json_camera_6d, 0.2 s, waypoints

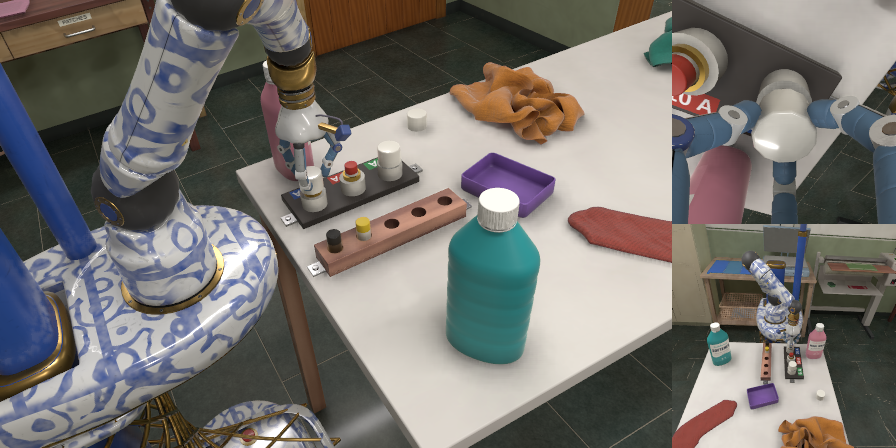R -47 -89 1006, 10 75 66, -92 32 -22, 36, tips 0 -26 146, 23 13 146, -23 14 146. Base. Camera 669, -11 -75 -65
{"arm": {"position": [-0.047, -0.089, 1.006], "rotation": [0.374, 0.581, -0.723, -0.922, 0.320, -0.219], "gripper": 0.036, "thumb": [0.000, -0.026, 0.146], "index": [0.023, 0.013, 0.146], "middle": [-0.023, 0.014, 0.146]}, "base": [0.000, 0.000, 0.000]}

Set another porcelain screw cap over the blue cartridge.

{"arm": {"position": [-0.047, -0.088, 1.007], "rotation": [-0.103, 0.659, -0.745, -0.989, 0.012, 0.148], "gripper": 0.022, "thumb": [0.000, -0.007, 0.138], "index": [0.001, 0.000, 0.134], "middle": [-0.001, -0.001, 0.134]}, "base": [0.000, 0.000, 0.000]}
